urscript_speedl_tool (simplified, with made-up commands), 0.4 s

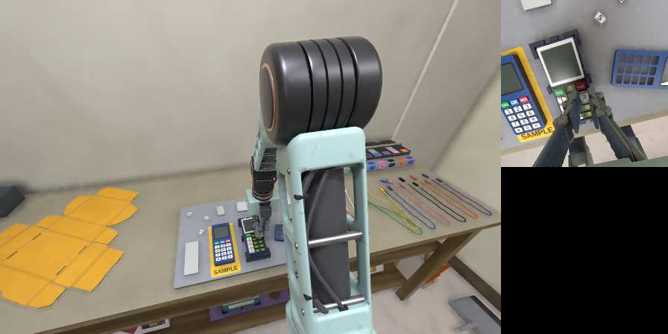R 37 585 441, 0 100 1, 98 0 20, 15. Base. Camera 659, 0 57 82, 100 0 0

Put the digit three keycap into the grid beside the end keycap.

speedl(in_tool([-0.003, -0.007, 0.003, 0.00, 0.00, -0.02]), a=5)
rq_move(234)
set_base([0.000, 0.000, 0.000])
